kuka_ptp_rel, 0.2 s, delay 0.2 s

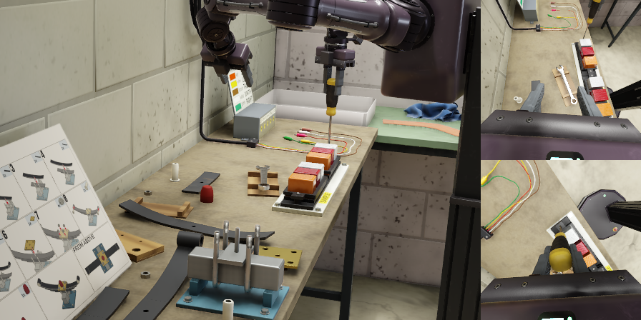R joints 129 63 -124 132 -80 13 88, 359 -250 232, 0 0 -100, -92 39 0, 31. L joints 109 65 -108 107 -51 38 -124, 480 148 298, 0 -71 -71, -100 0 -1, 58. Torso joints 823. Base. Camera -347 1937 609, 40 -88 -25, -91 -42 5

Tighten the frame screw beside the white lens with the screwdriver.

R: PTP_REL {A1 0.20, A2 -0.34, A3 0.43, A4 -0.17, A5 -0.24, A6 0.56, A7 0.16}
R: GRIP(24.0)
L: PTP_REL {A1 0.02, A2 0.13, A3 0.00, A4 0.11, A5 -0.01, A6 -0.02, A7 -0.03}
